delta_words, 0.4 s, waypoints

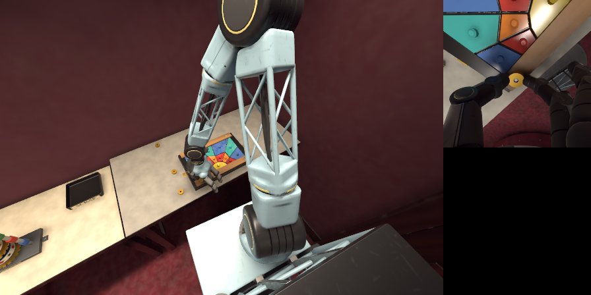R -105 789 413, 0 100 1, 93 1 -37, 21, tips 0 -25 175, 30 94 176, 0 19 178, -30 95 176. Base. Head -24 52. Camera 1705, 0 79 62, 100 0 0

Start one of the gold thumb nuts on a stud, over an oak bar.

R left 1 down 1 cw 21 close 15t500519493i500500500m500472487r500500500 B500500500
